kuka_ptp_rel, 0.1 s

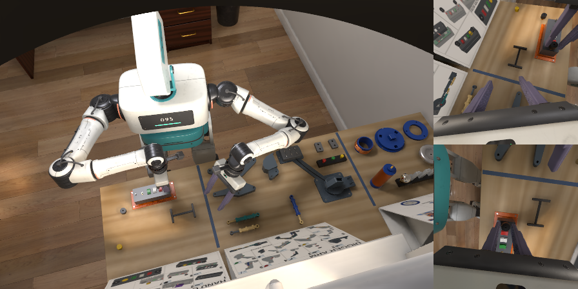R joints 99 23 -86 120 -80 92 2, 321 -46 832, 0 0 -100, 100 9 0, 31. L joints 64 58 -50 128 -93 82 6, 416 141 851, 25 -43 -87, -86 -51 0, 75. Torso joints 206. Base. Camera 877 108 2062, -50 5 -86, 13 99 -2

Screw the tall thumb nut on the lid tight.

R: PTP_REL {A1 -0.72, A2 0.04, A3 0.63, A4 0.09, A5 -0.47, A6 0.56, A7 -11.58}
L: PTP_REL {A1 0.05, A2 -0.04, A3 0.01, A4 -0.04, A5 0.03, A6 0.05, A7 0.01}
